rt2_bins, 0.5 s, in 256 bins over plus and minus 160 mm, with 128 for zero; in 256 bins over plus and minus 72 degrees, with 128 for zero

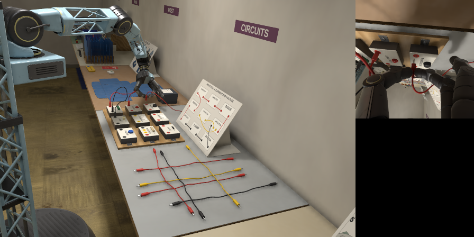R 809 63 92, -35 -54 -77, 88 -48 -7, 3, tips 0 -17 159, 30 94 176, 0 9 161, -30 94 176. Base. Camera -431 -1201 712, 72 58 -39, 65 -75 8

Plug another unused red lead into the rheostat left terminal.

0 128 128 125 128 128 128 255 128 122 132 128 127 128 128 137 136 128 127 128 128 128 128
